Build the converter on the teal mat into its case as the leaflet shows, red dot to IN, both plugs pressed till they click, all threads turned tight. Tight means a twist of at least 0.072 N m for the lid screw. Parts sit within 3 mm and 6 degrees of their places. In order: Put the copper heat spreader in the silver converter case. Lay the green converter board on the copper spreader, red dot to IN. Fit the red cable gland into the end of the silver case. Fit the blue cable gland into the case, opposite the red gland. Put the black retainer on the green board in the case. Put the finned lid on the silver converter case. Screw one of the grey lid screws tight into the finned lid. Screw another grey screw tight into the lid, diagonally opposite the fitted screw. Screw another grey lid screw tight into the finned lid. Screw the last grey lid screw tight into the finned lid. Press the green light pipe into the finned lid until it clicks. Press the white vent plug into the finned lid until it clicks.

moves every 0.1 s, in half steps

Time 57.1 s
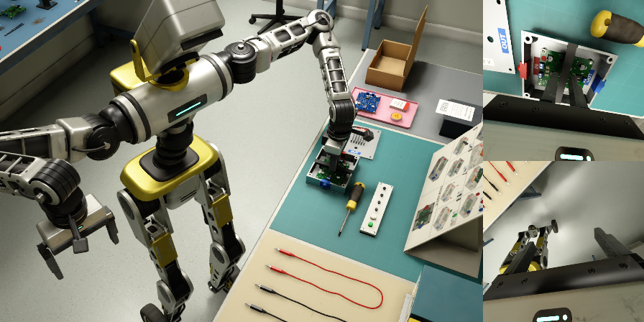C545 R426702386500600500425500434110e363665418 L570777520500600500457500410021e555694585

L522468532500500500534
L536476551500498500500e464500535
L548484568500496500500e456506537
L554492574500496500500
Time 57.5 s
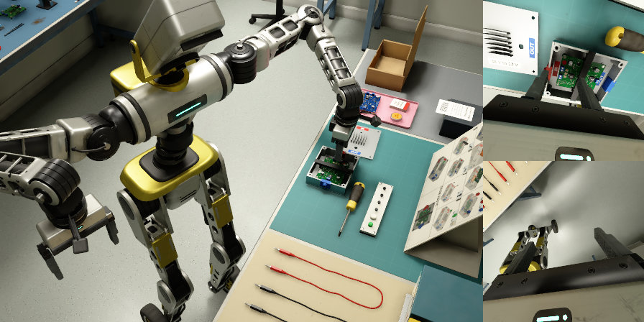C545 R425702386500600500425500434110e363665418 L576772528500600500458500409055e548695592

L553498577500496500500
L553504577502496499500
L552506575502496499500
L549510569500496500500
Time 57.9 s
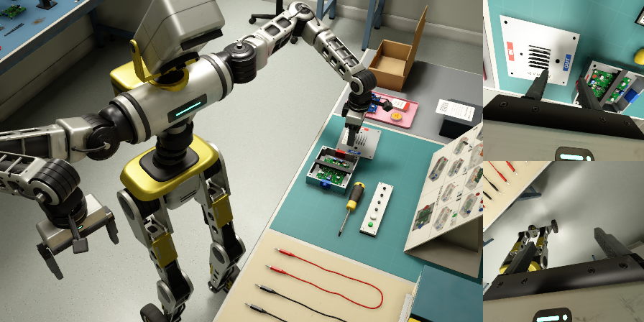C545 R425702386500600500425500434110e363665418 L587771544500600500460500408055e542694597

L543514561500496500500e493506503
L530516543
L518514523
L507508510
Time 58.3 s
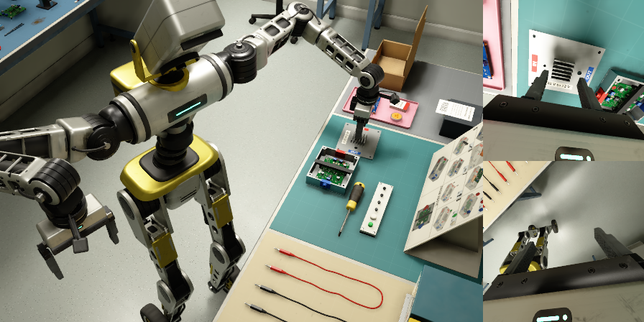C545 R426702386500600500425500434110e363665418 L595774556500600500463500407055e542695597

hold
hold
hold
L499516498500498500500
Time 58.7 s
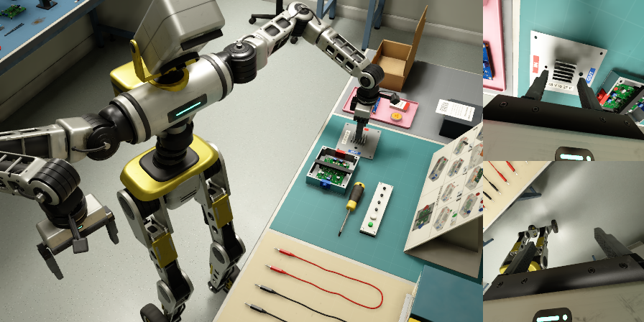C545 R426702386500600500425500434110e363665418 L596775556500600500462500407055e542695597

L499530498
L499530498
L500522500
L500518500
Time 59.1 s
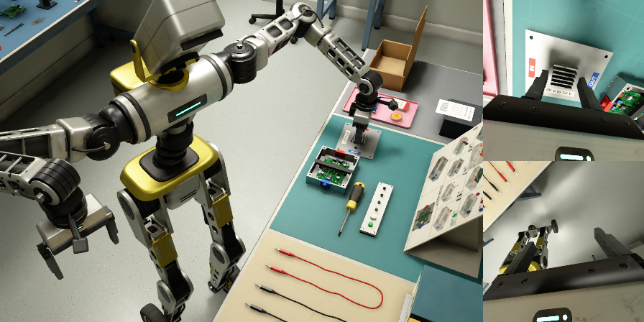C545 R426702386500600500425500434110e363665418 L596781556500600500463500407055e544695596

L500518500
L500514500
L502510499
hold
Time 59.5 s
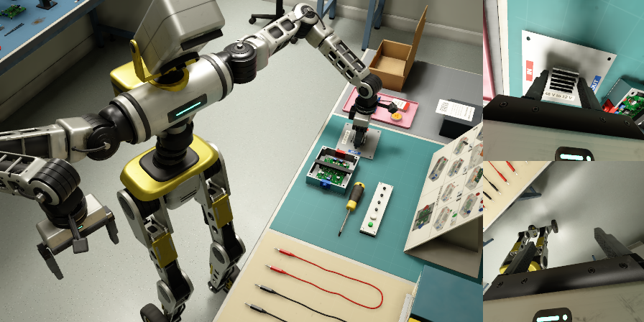C545 R425702386500600500425500434110e363665418 L596784556500600500463500407055e545695595

hold
L498500501500500500477
hold
L500500500
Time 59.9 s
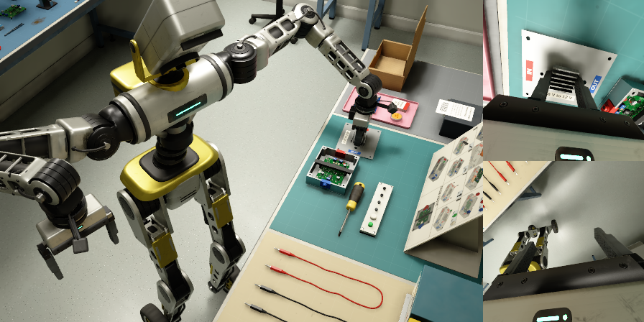C545 R426702386500600500425500434110e363665418 L596784556500600500463500407043e545695595

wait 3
L500490500
L500478500
L500466500
L498456496
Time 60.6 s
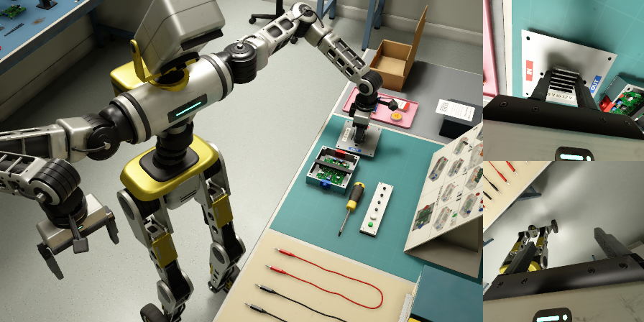C545 R426702386500600500425500434110e363665418 L596780556500600500463500407044e544694596

L492454484
L482460468
L469466446500502500500e501506497
L458472432500504500500e508506494
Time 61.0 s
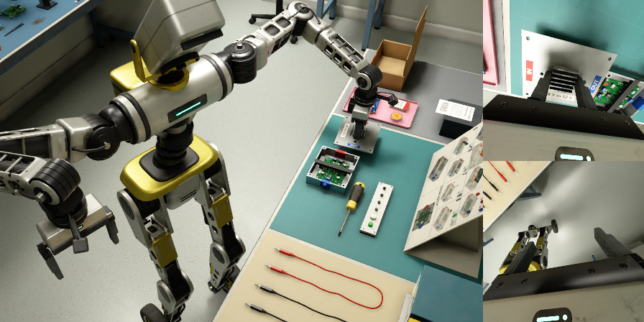C545 R426702386500600500425500434110e363665418 L592772550500600500463500407044e542695597

L454478423500506500500e516502488
L451484422
L453486421500504500500
L454490423500504500500
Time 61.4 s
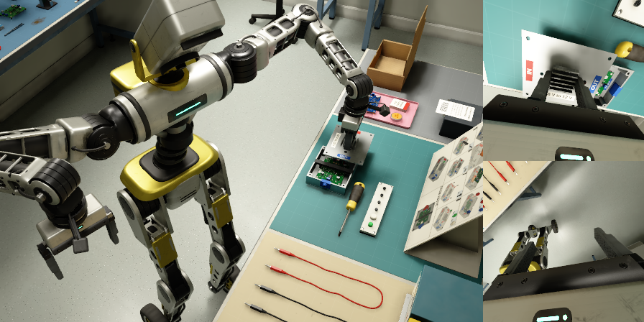C545 R426702386500600500425500434110e363665418 L581768533500600501460501408044e547694593

L455496426500504500500
L460502435498504501500
L471506454
L483508475500502500500
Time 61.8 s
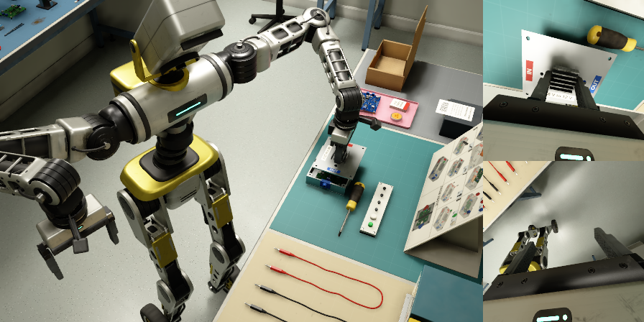C545 R426702386500600500425500434110e363665418 L573768519500600500457500410044e554694586

L493506490
L498502496
hold
hold
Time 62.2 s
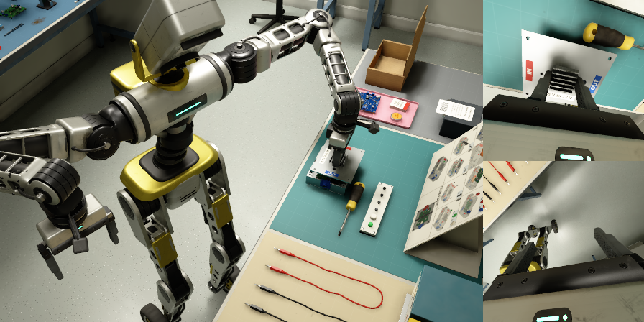C545 R426702386500600500425500434110e363665418 L572769518500600500457501410044e555694585

L495504504
L490510507
L488514508498500501500
L487514506
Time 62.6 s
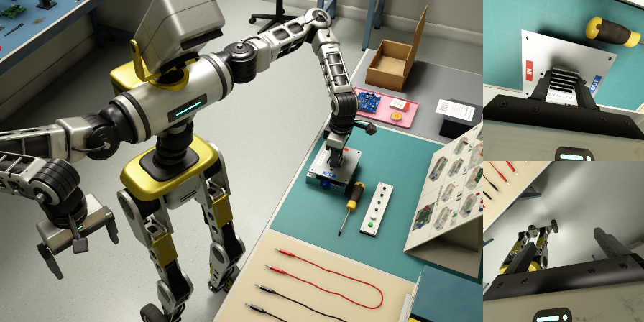C545 R426702386500600500425500434110e363665418 L570772519500600500457500410044e554694586

L493520503
L498524501
L500518500
L500510500
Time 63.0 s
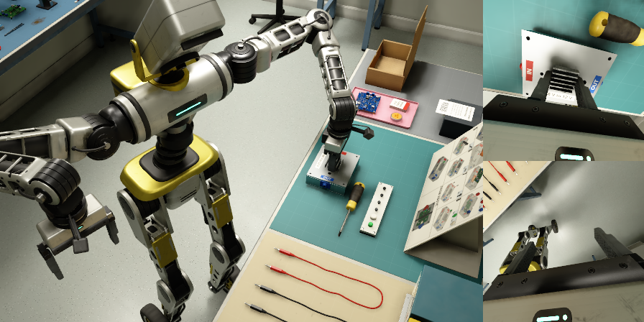C545 R426702386500600500425500434110e363665418 L570776519500600500457500410044e555694585

hold
hold
hold
L500500500
hold
hold
hold
L500498500
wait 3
L500500500500500500510
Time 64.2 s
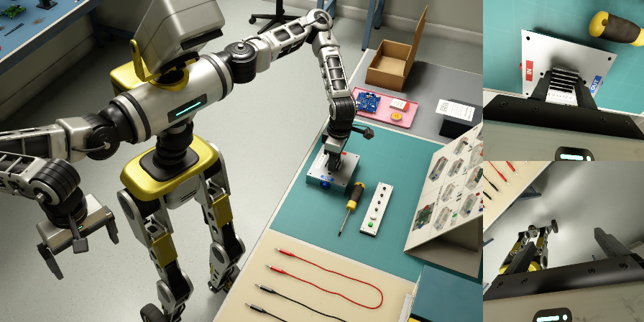C545 R426702386500600500425500434110e363665418 L570776519500600500457500410044e555694585

L500500500500500500508
hold
hold
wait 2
L500488500
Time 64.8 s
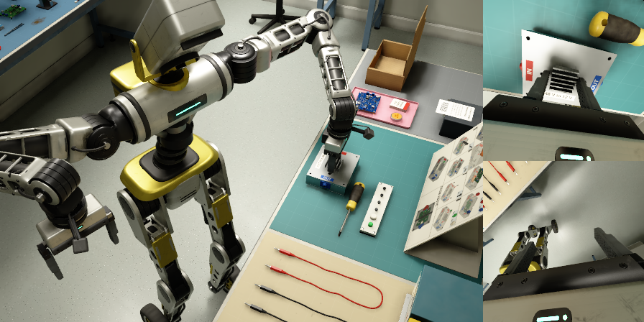C545 R425702386500600500425500434110e363665418 L570776519500600500457500410052e555694585

L502474499500498500500
L513468489500490500500
L529470477500476500500
L550478460500454500500
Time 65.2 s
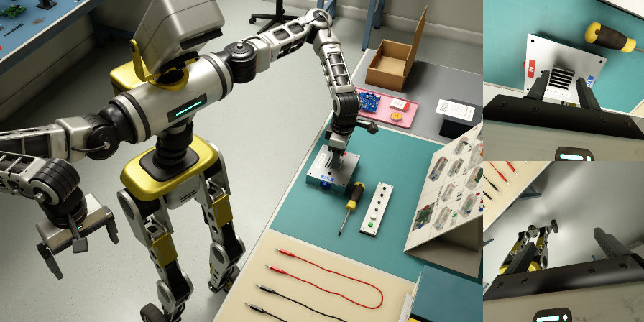C545 R425702386500600500425500434110e363665418 L572770517500600500465500406052e556694584

L563486447500436500464
L568494443500428500500
L570502444500424500500
L570508444500424500500
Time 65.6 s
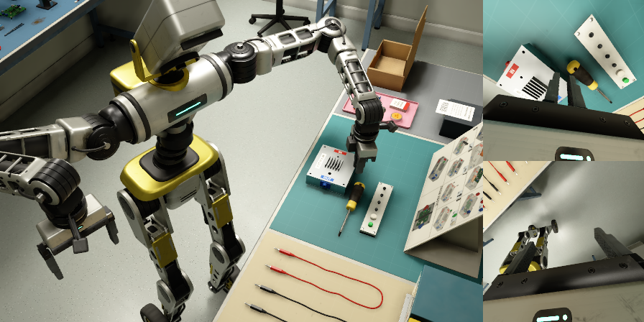C545 R426702386500600500425500434110e363665418 L585768507500600500509500400016e565694571

L567514445500426500500e535500425
L561522451500430500500
L552526457501438497500
L533528473501456497500
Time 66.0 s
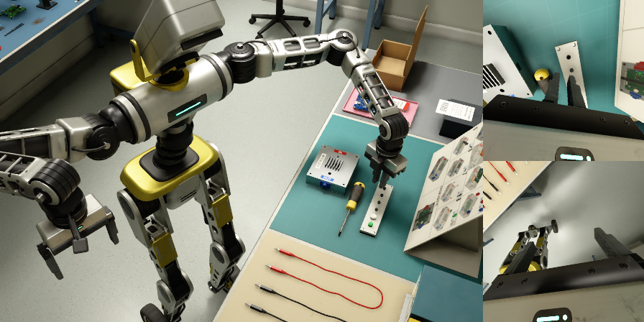C545 R426702386500600500425500434110e363665418 L600773494500600501563501422016e571695556

L518522487499472498500
L505512497
L500504500
L500502500500500500500
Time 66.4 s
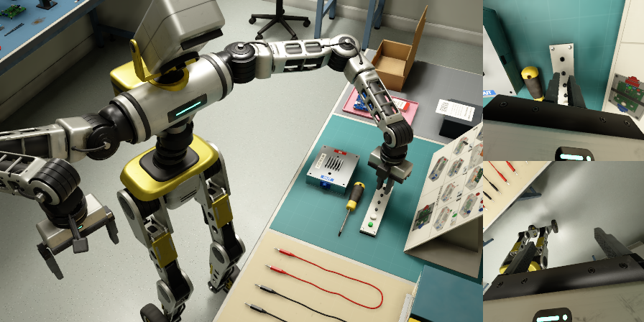C545 R426702386500600500425500434110e363665418 L602776493500600500572500431016e571697553

hold
hold
L498508501
L498518501
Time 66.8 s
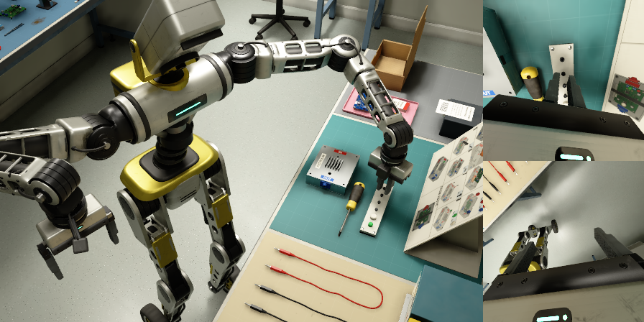C545 R425702386500600500425500434110e363665418 L602776493500600500573500431016e571697553

L500522500
L500520500
L500516500
L500510500
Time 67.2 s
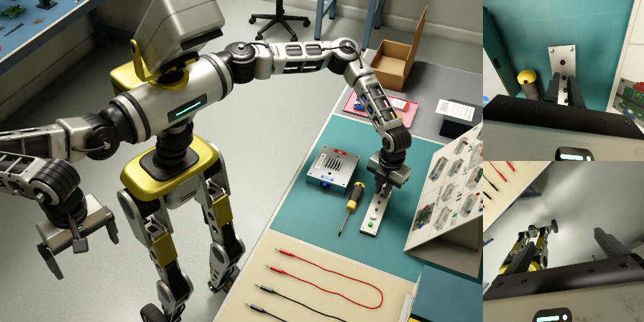C545 R425702386500600500425500434110e363665418 L602781493500600501573500431016e571699552

hold
hold
L500500500500500500484
hold
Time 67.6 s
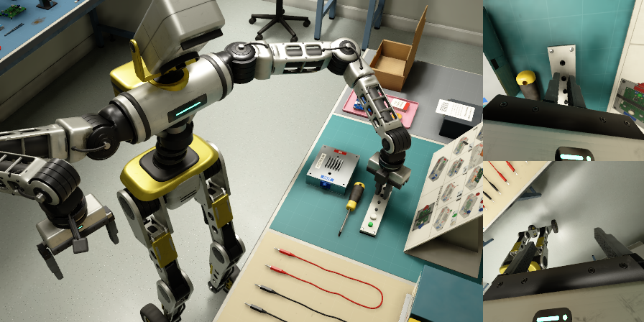C545 R425702386500600500425500434110e363665418 L602781493500600500573500431014e571699552

hold
hold
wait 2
L500490500
L500478500
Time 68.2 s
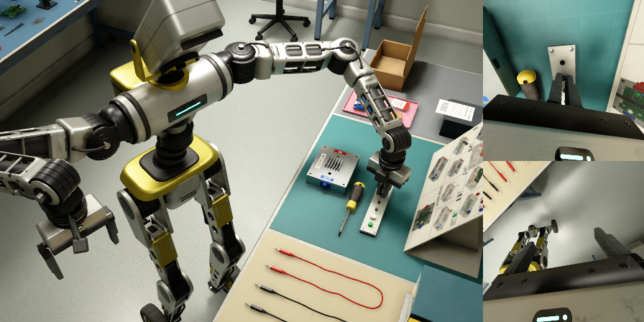C545 R426702386500600500425500434110e363665418 L602780493500600500573500431008e571699552

L500466500
L498458501
L490454503500494500500
L477456507500488500500
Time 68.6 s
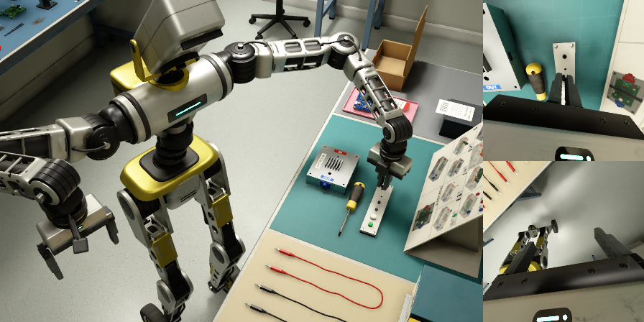C545 R426702386500600500425500434110e363665418 L601771493500600500575500433008e571696555

L452462512500476500500
L432472515500466500500
L421484516498460501500
L420498519499460503500
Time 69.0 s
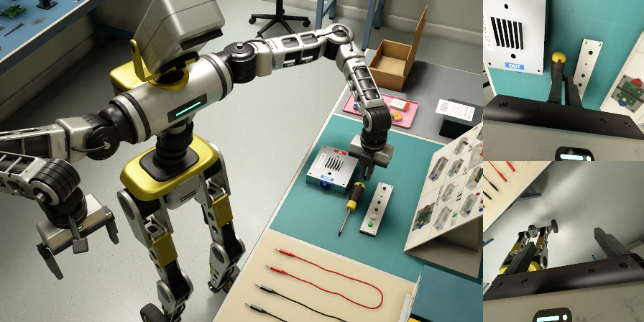C545 R425702386500600500425500434110e363665418 L586765496501600499589499454008e568694564

L426514518501464502500
L438526514501468502500
L460528508501476502500
L482522504500484500500e501498502
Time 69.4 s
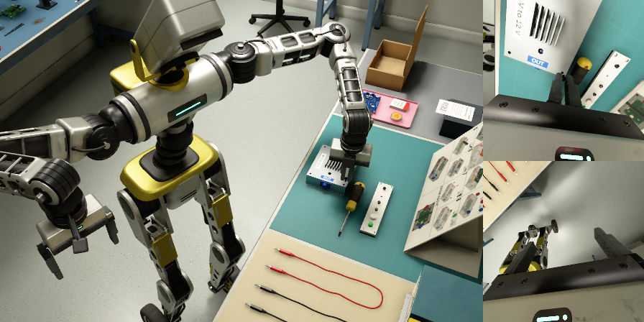C545 R425702386500600500425500434110e363665418 L575770499500600500596500474008e566695568

L494512501
hold
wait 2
L502502499
L502506499
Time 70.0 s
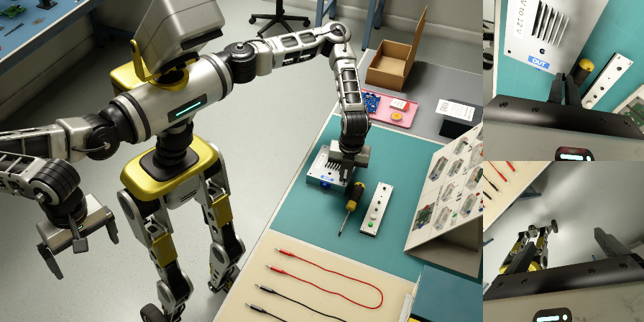C545 R425702386500600500425500434110e363665418 L574771499500600500597500475008e566695568

L502508499501500502500
L500510500
L500512500
L500512500
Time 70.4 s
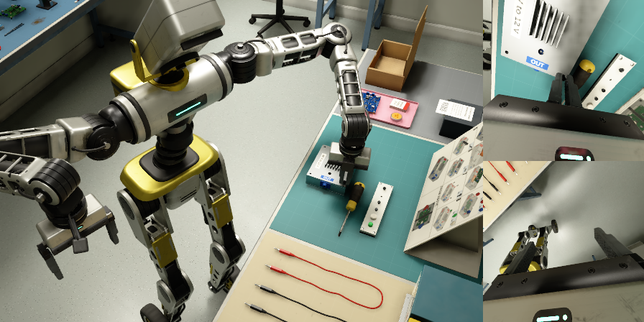C545 R426702386500600500425500434110e363665418 L574773499499600500597501475008e567695567

L500510500
L500508500
hold
hold
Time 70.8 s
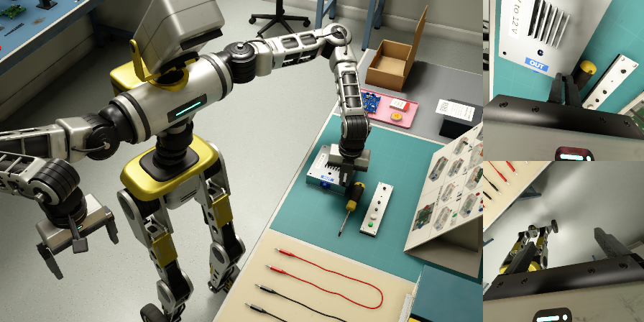C545 R425702386500600500425500434110e363665418 L574775499499600500597501475007e567696566

L502504499500548500500
L502504499500598500500
L502504499498618501500
L502502499498620501500e501494502
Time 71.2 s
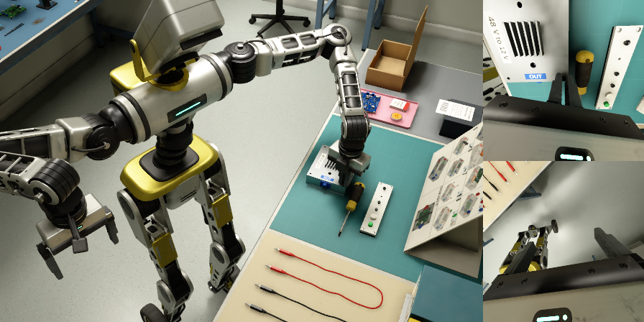C545 R425702386500600500425500434110e363665418 L574775499499600500569501427007e567696566

L502502499497620499500
L502502499499620498500
L502502499500620500500
L502502499500620500500
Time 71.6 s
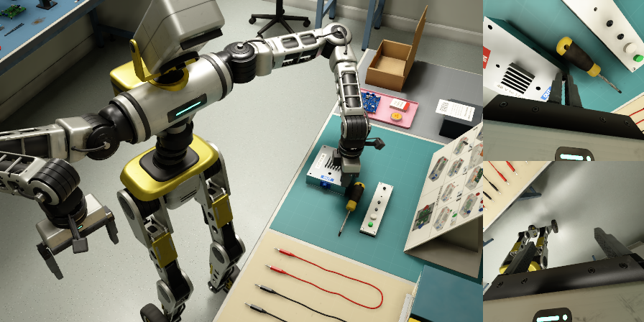C545 R425702386500600500425500434110e363665418 L574775499499600500487500401007e567696566

L502502499500620500500e502496499
L502502499500620500500
L502502499498620501500
L502502499498620501500
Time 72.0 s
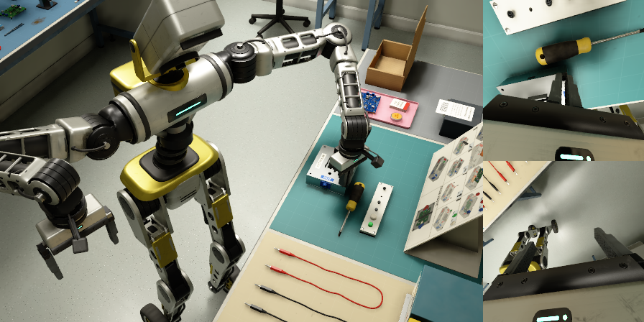C545 R425702386500600500425500434110e363665418 L574775499499600500415499448007e567695566

L502502499497620499500e502494499
L502502499499620498500
L502502499499620498500
L502502499500620500500
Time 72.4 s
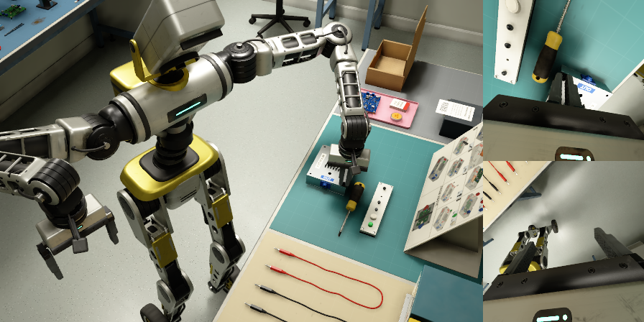C545 R425702386500600500425500434110e363665418 L574775499499600500403499523007e567695566

L502502499500618500500
L502502499498618501500
L502502499498620501500e502496499
L502502499497620499500
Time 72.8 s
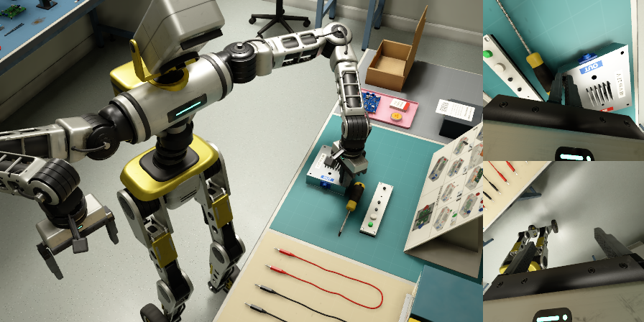C545 R425702386500600500425500434110e363665418 L574775499499600500467499594007e567695566

L502502499499618498500
L500502500499618498500
L500502500500620500500
L500502500500620500500e502496499
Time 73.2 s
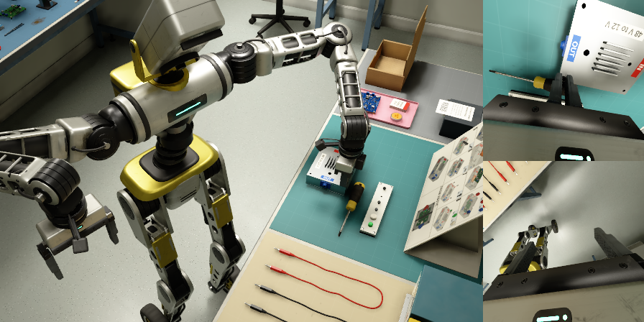C545 R425702386500600500425500434110e363665418 L574775499500600500542500591007e567695566

L502502499498618501500
L502502499498610501500
L500502500500570500500
L500500500500526500500
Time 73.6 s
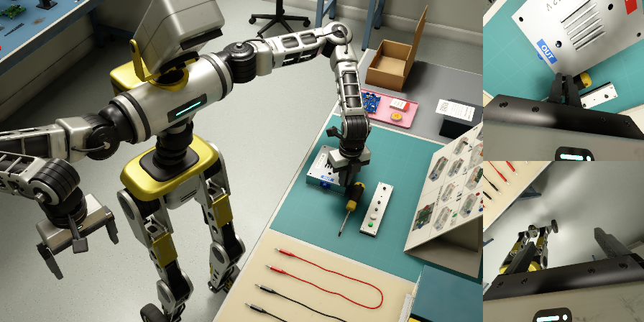C545 R425702386500600500425500434110e363665418 L574775499499600500596500529007e567694566

hold
hold
L502502499500498500510
L502502499500490500508
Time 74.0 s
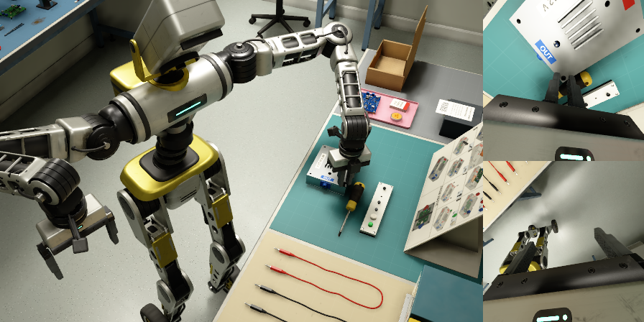C545 R425702386500600500425500434110e363665418 L575775499499600500596501528017e567694566

L500502500500448500500
L500500500500404500500e502496499
L500498500500384500500
L500498500500382500500
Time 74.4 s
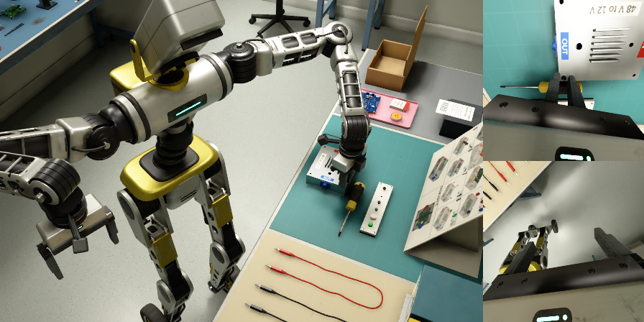C545 R425702386500600500425500434110e363665418 L575775499499600500565501576015e567694566

L498500501502380499500
L500500500502380499500
L500500500500380500500e503496496
L500500500500380500500
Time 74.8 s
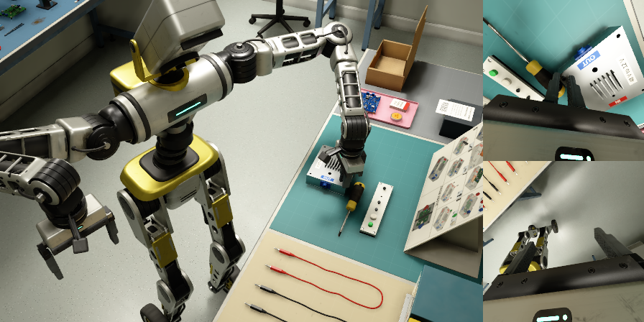C545 R426702386500600500425500434110e363665418 L575775499500600500471500596015e567694566

L499500498500380500500
L500502500501380502500
L501500502500378500500
L500500500500378500500
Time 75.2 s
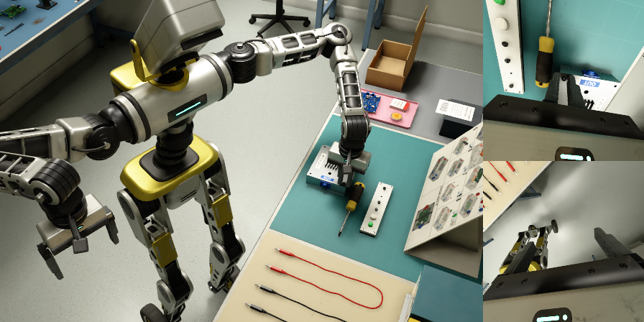C545 R426702386500600500425500434110e363665418 L575775499500600500412500547015e567695566

L500500500500380500500
L502500499500380500500e502496499
L500500500501380502500
L499500498501380502500
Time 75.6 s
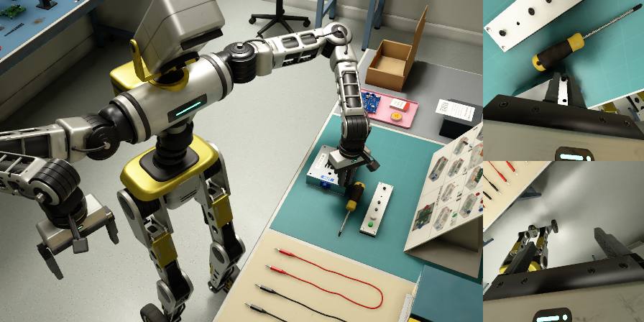C545 R425702386500600500425500434110e363665418 L575775499499600500413499450015e567695566

L498500501503380501500
L500500500502380499500
L500500500500380500500e500500500
L500500500500380500500
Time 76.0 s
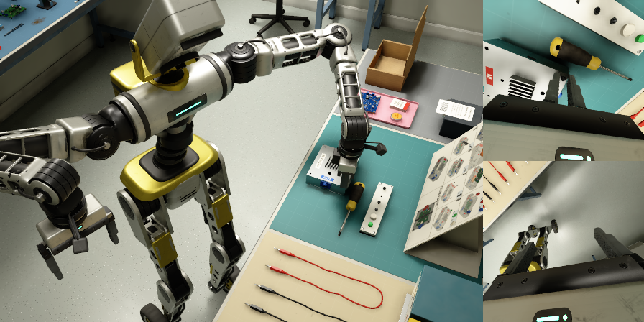C545 R425702386500600500425500434110e363665418 L574775499499600500485500401015e567696566

L500500500500380500500
L500500500500380500500
L500500500500380500500e501496502
L501500502502380499500
